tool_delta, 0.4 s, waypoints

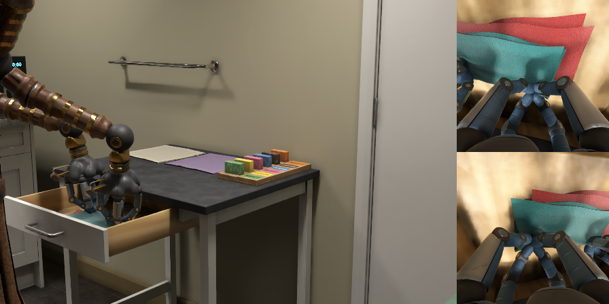R -342 587 1805, -9 97 22, -7 -23 97, 8, tips 0 -16 174, 8 0 171, 0 11 172, -9 1 172. L -445 587 1934, 23 97 -5, -97 23 -7, 6, tips 0 15 174, 10 3 171, -2 -11 171, -12 -2 172. Base. Camera 1327, 0 20 98, 100 0 0

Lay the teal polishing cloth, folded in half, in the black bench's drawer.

R499501503500499500492t500520487i476500481m500473480r527499479 L497498503500499500494t500480486i474497480m502526480r528502479 B500500500
